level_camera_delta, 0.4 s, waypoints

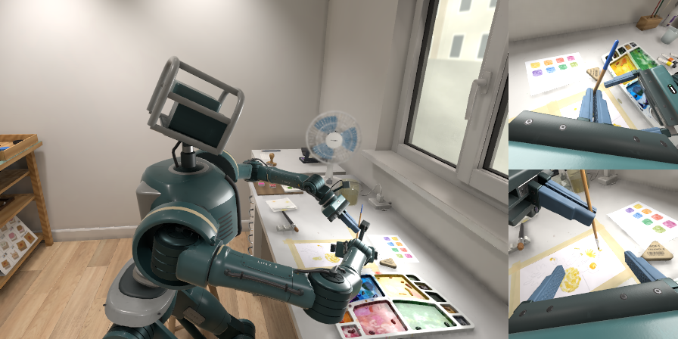R 341 633 950, 22 53 82, 97 1 -26, 110. L 365 579 1008, 68 59 -44, -54 0 -84, 4. Base. Camera 675, 1 34 94, 100 -2 0

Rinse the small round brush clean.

R500500500 L502500498500500500496 B500500500
